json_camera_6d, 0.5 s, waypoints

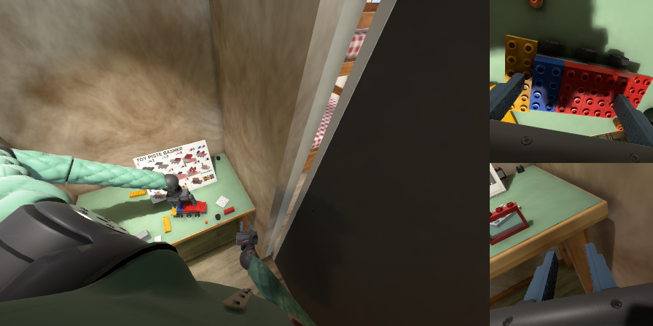R 3 353 941, -8 -44 90, 100 -1 8, 35. L -347 241 945, 11 70 71, 99 -11 -4, 110. Base. Head 25 45. Camera 910, 0 -70 -71
{"right": {"position": [0.003, 0.353, 0.941], "rotation": [0.031, -0.899, -0.437, 0.997, -0.005, 0.082], "gripper": 0.035}, "left": {"position": [-0.347, 0.241, 0.945], "rotation": [-0.050, -0.705, 0.707, 0.993, -0.112, -0.042], "gripper": 0.110}, "base": [0.000, 0.000, 0.000], "head": [0.437, 0.786]}

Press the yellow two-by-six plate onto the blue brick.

{"right": {"position": [0.004, 0.354, 0.941], "rotation": [0.031, -0.899, -0.437, 0.997, -0.005, 0.082], "gripper": 0.035}, "left": {"position": [-0.347, 0.240, 0.943], "rotation": [-0.049, -0.708, 0.704, 0.994, -0.106, -0.037], "gripper": 0.110}, "base": [0.000, 0.000, 0.000], "head": [0.434, 0.785]}
